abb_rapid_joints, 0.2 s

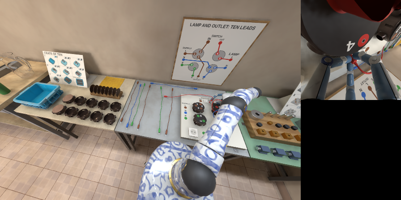R joints 25 72 -35 46 68 91 -124, 621 -240 49, 22 58 -79, 30 73 62, 8, tips 0 -6 141, 14 5 145, -14 6 145. Torso joints 518. Base. Head 12 52. Camera 14 166 716, 61 13 -78, 20 -98 0
MoveAbsJ [24.6,72.3,-34.9,45.9,68.0,90.9,-124.4], vmax, fine, tool0;
g_MoveTo 8.3;
Set_thumb [0.0,-6.4,141.1];
Set_index [13.9,5.2,145.3];
Set_middle [-14.1,5.7,145.0];
Set_torso [517.7];
Set_base [0.0,0.0,0.0];
Set_head [11.6,51.6];

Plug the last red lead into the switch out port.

MoveAbsJ [24.9,72.1,-34.9,45.5,67.8,91.4,-124.2], vmax, fine, tool0;
g_MoveTo 13.2;
Set_thumb [0.0,-9.4,141.8];
Set_index [14.7,6.3,145.2];
Set_middle [-14.8,6.9,144.9];
Set_base [0.0,-0.1,0.0];
